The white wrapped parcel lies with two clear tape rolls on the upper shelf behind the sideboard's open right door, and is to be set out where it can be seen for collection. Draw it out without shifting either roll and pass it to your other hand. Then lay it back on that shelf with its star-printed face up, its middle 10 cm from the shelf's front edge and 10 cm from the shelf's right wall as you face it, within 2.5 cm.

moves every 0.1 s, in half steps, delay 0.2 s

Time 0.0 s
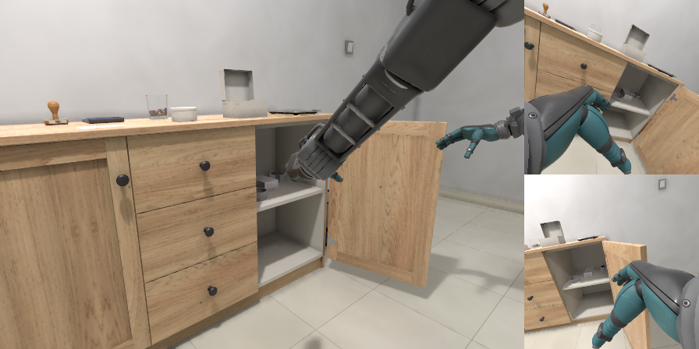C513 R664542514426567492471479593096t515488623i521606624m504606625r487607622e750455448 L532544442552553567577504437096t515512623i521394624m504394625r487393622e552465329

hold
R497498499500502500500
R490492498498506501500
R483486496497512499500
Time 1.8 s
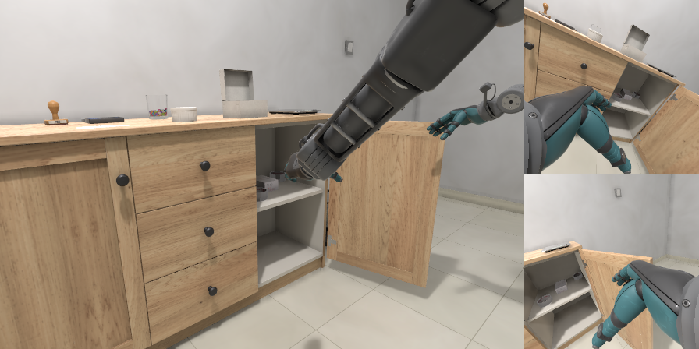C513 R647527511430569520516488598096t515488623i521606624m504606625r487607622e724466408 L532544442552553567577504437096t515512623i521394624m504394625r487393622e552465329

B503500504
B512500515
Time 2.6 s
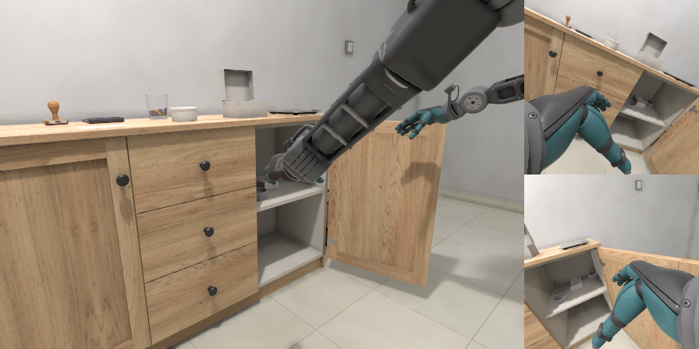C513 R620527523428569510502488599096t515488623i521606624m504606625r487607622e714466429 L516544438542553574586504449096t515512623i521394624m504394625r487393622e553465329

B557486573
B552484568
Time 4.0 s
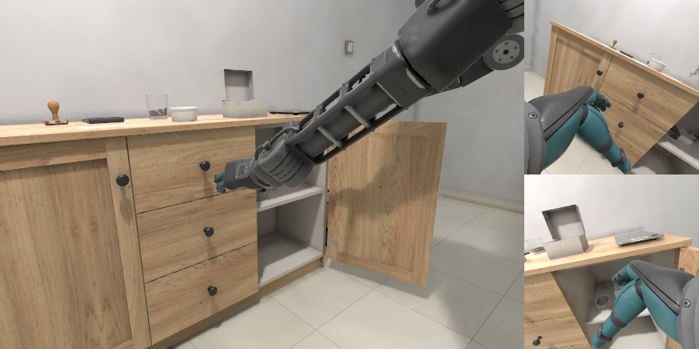C513 R556527542429569484467488594096t515488623i521606624m504606625r487607622e674466490 L489544426513553584598504482096t515512623i521394624m504394625r487393622e561465337

hold
hold
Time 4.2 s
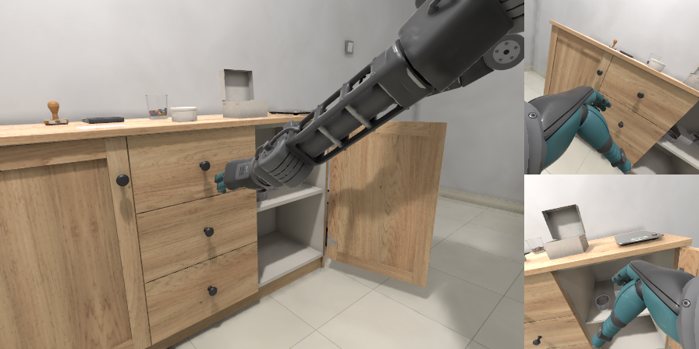C513 R557527542429569484467488594096t515488623i521606624m504606625r487607622e674466490 L489544426513553584598504482096t515512623i521394624m504394625r487393622e561465337

R500506500e500506500 L500506500e500506500
R500514500e500514500 L500514500e500514500
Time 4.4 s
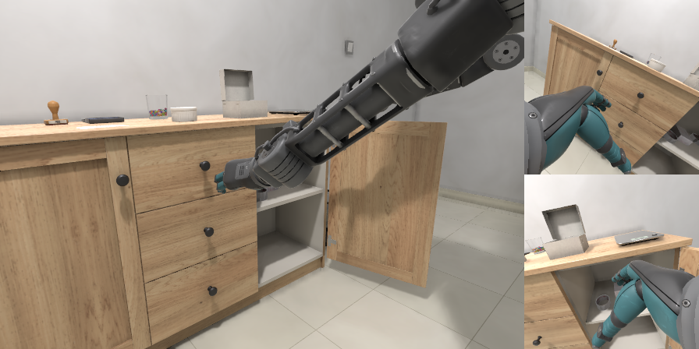C513 R556527542429569484467488594096t515488623i521606624m504606625r487607622e674466490 L489544426513553584598504482096t515512623i521394624m504394625r487393622e561465337

R500524500e500524500 L500524500e500524500
R500530500e500532500 L500532500e500532500
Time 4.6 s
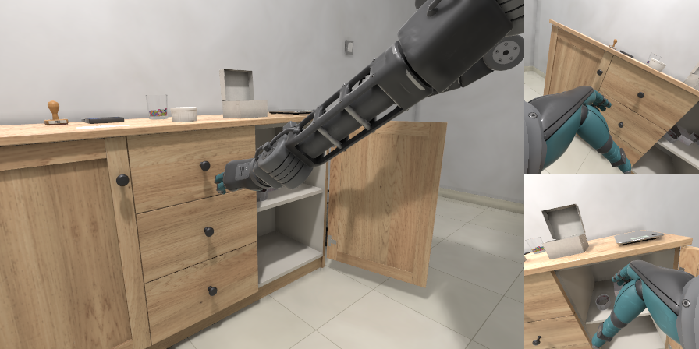C513 R556528542429569484467488594096t515488623i521606624m504606625r487607622e674466490 L489544426513553584598504482096t515512623i521394624m504394625r487393622e561466337

R500538500e500540500 L500538500e500540500
R500546500e500544500 L500546500e501544502
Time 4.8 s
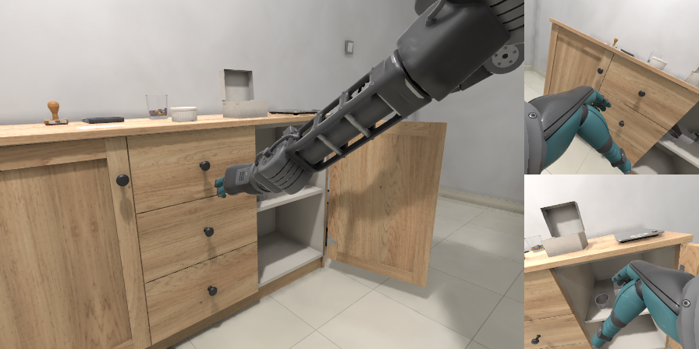C513 R556531542429569484467488594096t515488623i521606624m504606625r487607622e674469490 L489547426513553584598504482096t515512623i521394624m504394625r487393622e561468337

R500554500e497546499 L500552500e501548506
R500550500e497544499 L500550500e500546504
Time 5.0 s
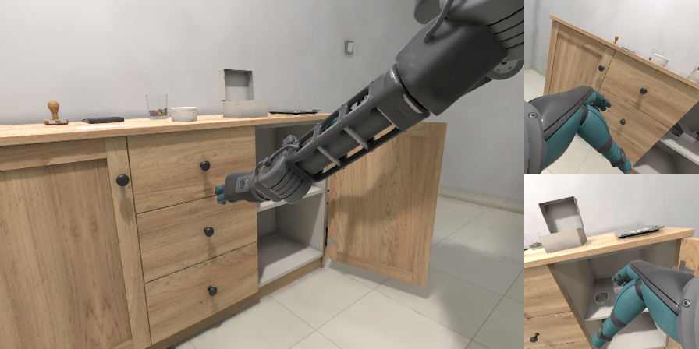C513 R556535542429569484467488594096t515488623i521606624m504606625r487607622e674473490 L489552426513553584598504482096t515512623i521394624m504394625r487393622e561472337

R500546500e497544499 L500546500e499544503
R500544500e500542500 L500544500e500544500
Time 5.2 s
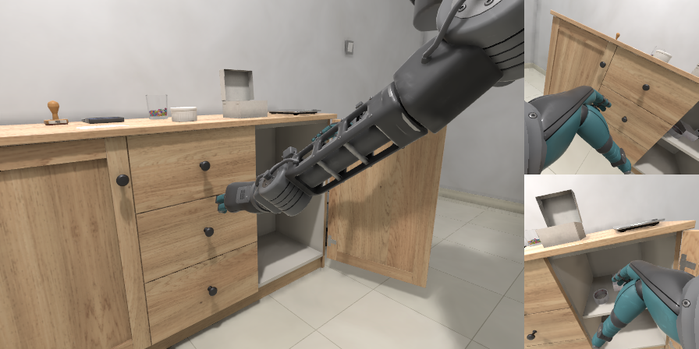C513 R556541542429569484467488594096t515488623i521606624m504606625r487607622e673478490 L489557426513553584598504482096t515512623i521394624m504394625r487393622e561477338

R500544500e500544500 L500544500e500544500
R500544500e500544500 L500542500e500544500
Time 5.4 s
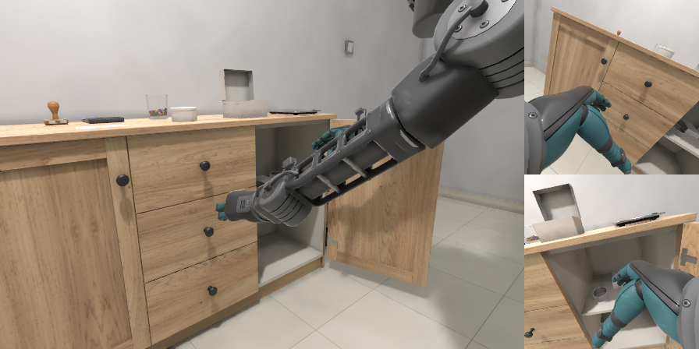C513 R556546542429569484467488594096t515488623i521606624m504606625r487607622e673482490 L489562426513553584598504482096t515512623i521394624m504394625r487393622e561482338

R500540500e502542499 L500540500e499542498
R500542500e500542500 L500542500e500542500
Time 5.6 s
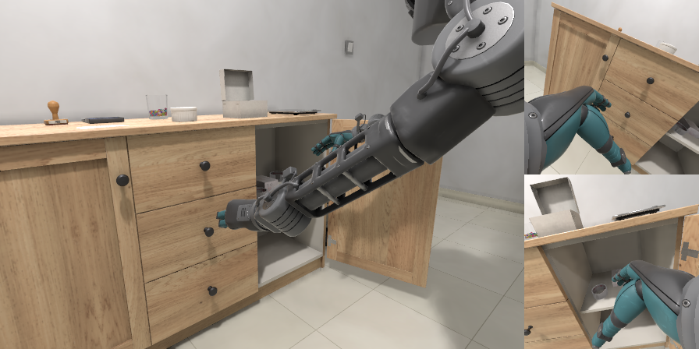C513 R556551542429569484467488594096t515488623i521606624m504606625r487607622e673487490 L489567426513553584598504482096t515512623i521394624m504394625r487393622e561487338

R500542500e501542502 L500542500e500542500
R500544500e500542500 L501544502e501544502
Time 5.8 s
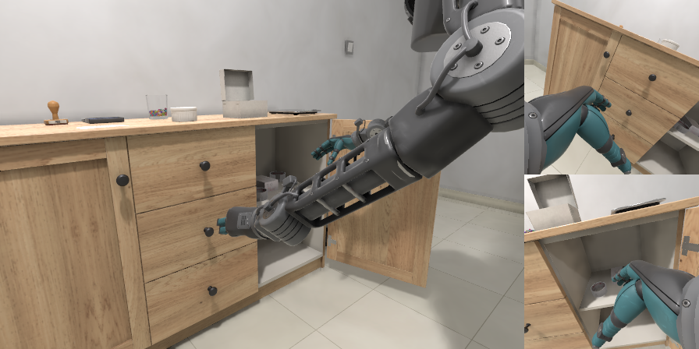C513 R556555542429569484467488594096t515488623i521606624m504606625r487607622e673491490 L489571426513553584598504482096t515512623i521394624m504394625r487393622e561491338

R500542500e500542500 L500542500e500542500
R500540500e500542500 L500540500e499542498
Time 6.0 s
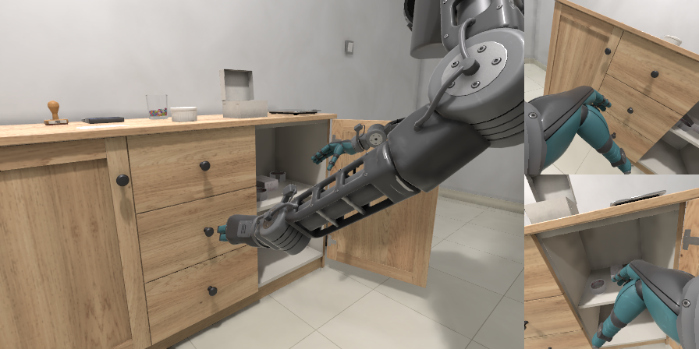C513 R556559542429569484467488594096t515488623i521606624m504606625r487607622e673496490 L489576426513553584598504482096t515512623i521394624m504394625r487393622e561496338

R500542500e500542500 L499542498e499542498
R502544499e500542500 L500542500e500542500
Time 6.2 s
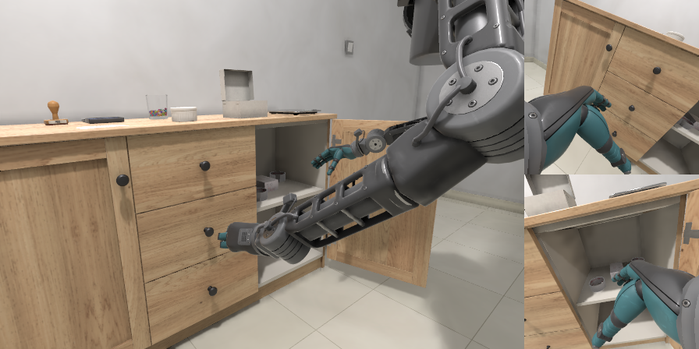C513 R556564542429569484467488594096t515488623i521606624m504606625r487607622e673500490 L489580426513553584598504482096t515512623i521394624m504394625r487393622e561500338

R500542500e500542500 L500540500e500542500
R500542500e500542500 L500542500e500542500
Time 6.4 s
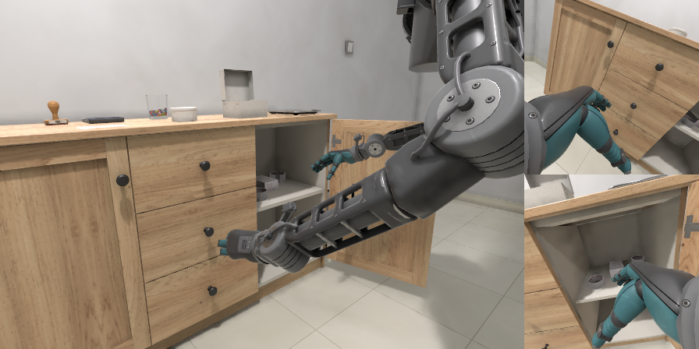C513 R556568542429569484467488594096t515488623i521606624m504606625r487607622e673505490 L489585426513553584598504482096t515512623i521394624m504394625r487393622e561505338

R500540500e500542500 L500542500e500542500
R500542500e500542500 L500542500e500542500
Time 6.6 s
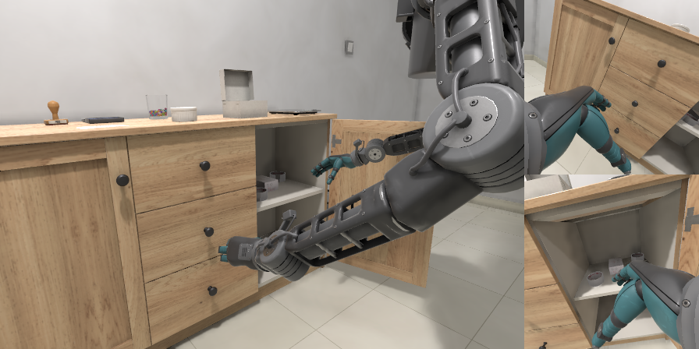C513 R556573542429569484467488594096t515488623i521606624m504606625r487607622e673509490 L489589426513553584598504482096t515512623i521394624m504394625r487393622e561509338

R500540500e500542500 L500540500e499542498
R500544500e500544500 L500544500e500544500
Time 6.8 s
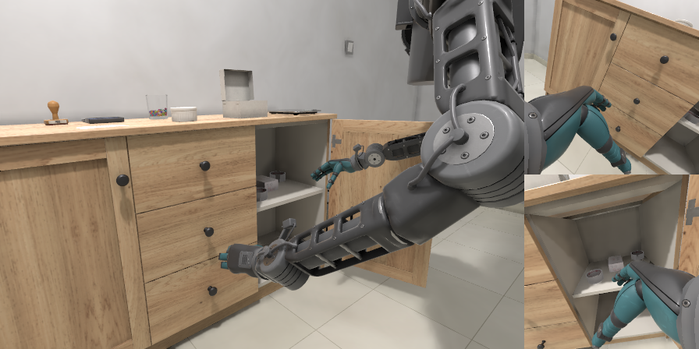C513 R556577542429569484467488594096t515488623i521606624m504606625r487607622e673513490 L489593426513553584598504482096t515512623i521394624m504394625r487393622e561513338

R500542500e500544500 L500544500e500544500
R500544500e500544500 L500544500e500544500
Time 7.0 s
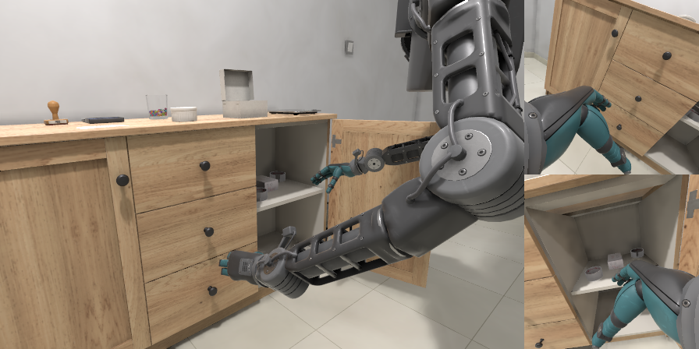C513 R556581542429569484467488594096t515488623i521606624m504606625r487607622e673518490 L489598426513553584598504482096t515512623i521394624m504394625r487393622e561518338

R500542500e500542500 L500542500e500542500
R500542500e500542500 L500540500e500542500
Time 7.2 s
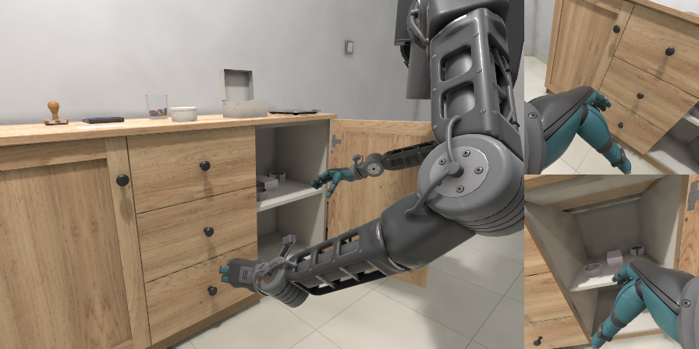C513 R556586542429569484467488594096t515488623i521606624m504606625r487607622e673523490 L489603426513553584598504482096t515512623i521394624m504394625r487393622e561522338

R500542500e500542500 L500542500e500542500
R500544500e500542500 L500544500e500542500
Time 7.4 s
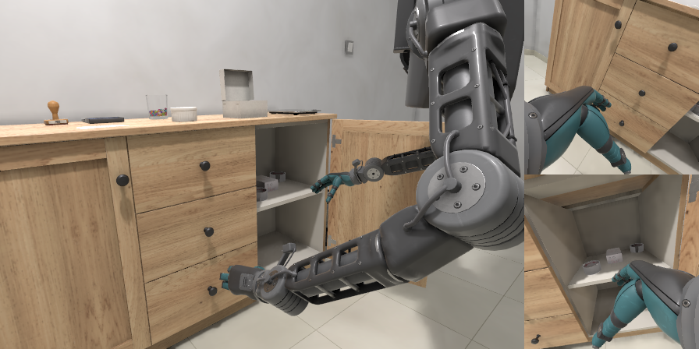C513 R556591542429569484467488594096t515488623i521606624m504606625r487607622e673527490 L489607426513553584598504482096t515512623i521394624m504394625r487393622e561527338

R500540500e500542500 L500540500e499542498
R500532500e504540500 L500532500e499538494
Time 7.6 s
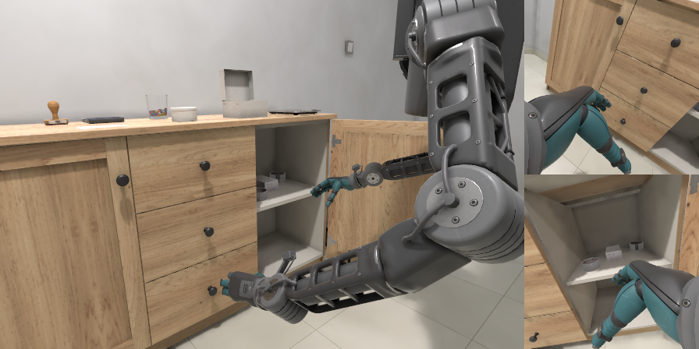C513 R556595542429569484467488594096t515488623i521606624m504606625r487607622e673531490 L489612426513553584598504482096t515512623i521394624m504394625r487393622e561531338

R500524500e504534500 L500524500e501530491
R500516500e503520501 L500516500e500520496
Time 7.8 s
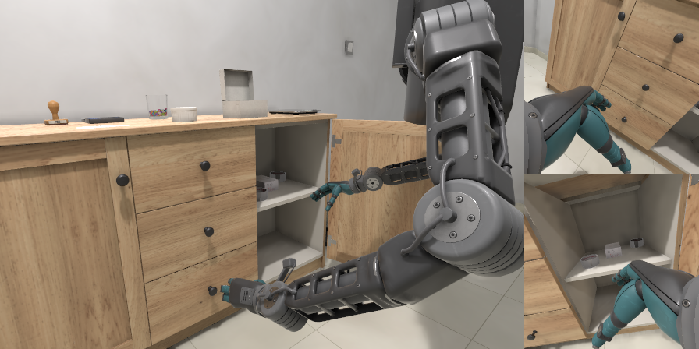C513 R556599542429569484467488594096t515488623i521606624m504606625r487607622e673536490 L489616426513553584598504482096t515512623i521394624m504394625r487393622e561536338

hold
hold
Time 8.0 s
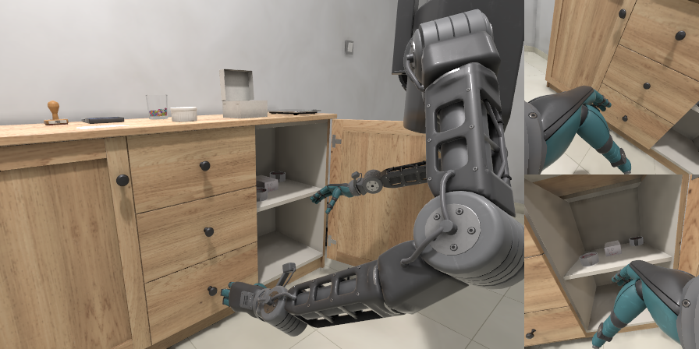C513 R556601542429569484467488594096t515488623i521606624m504606625r487607622e674540490 L489618426513553584598504482096t515512623i521394624m504394625r487393622e561539337

hold
hold
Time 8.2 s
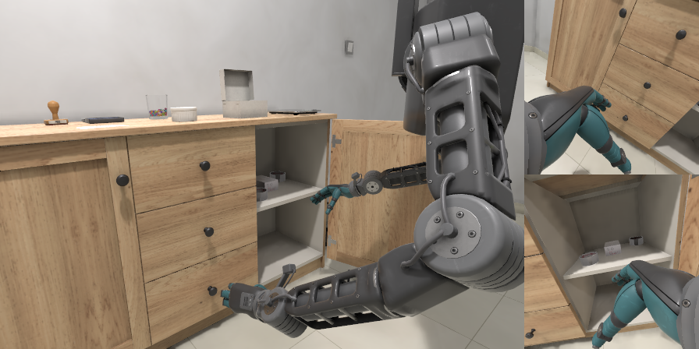C513 R556602542429569484467488594096t515488623i521606624m504606625r487607622e674541490 L489618426513553584598504482096t515512623i521394624m504394625r487393622e561540337

R498498510500504500500
R494496522497510499500
R489490535497516497500
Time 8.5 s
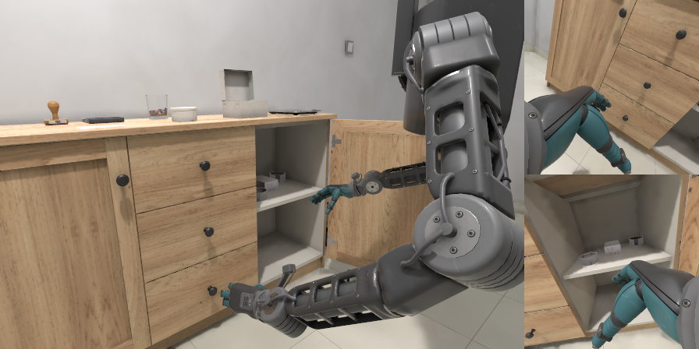C513 R556602542429569484467488594096t515488623i521606624m504606625r487607622e674541490 L489618426513553584598504482096t515512623i521394624m504394625r487393622e561540337

R486486548497522497500
R484482564496528495500e454530483
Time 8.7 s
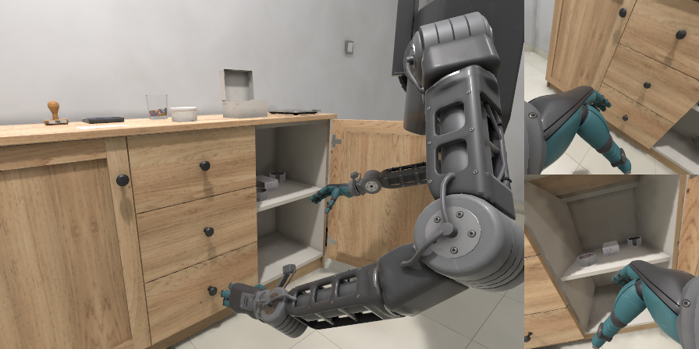C513 R556601544429569486470489595096t515488623i521606624m504606625r487607622e672542489 L489618426513553584598504482096t515512623i521394624m504394625r487393622e561540337

R480480576496534495500e451534502
R478476586496538495500e445536519
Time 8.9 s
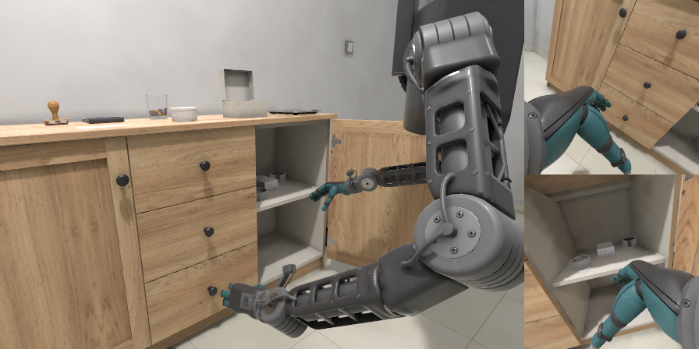C513 R555600549429569490477490597096t515488623i521606624m504606625r487607622e668544486 L489618426513553584598504482096t515512623i521394624m504394625r487393622e561540337

R475476589495540493500e442536533
R470476587495540493500e439538550
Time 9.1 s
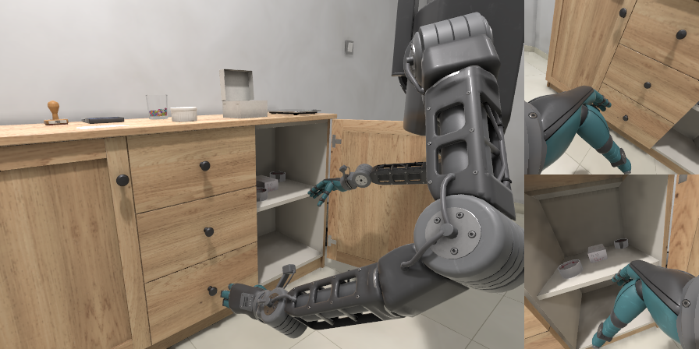C513 R553598557429571497488493599096t515488623i521606624m504606625r487607622e664547486 L489618426513553584598504482096t515512623i521394624m504394625r487393622e561540337

R464476583495540493500e436536564
R454476576495540493500e428532576
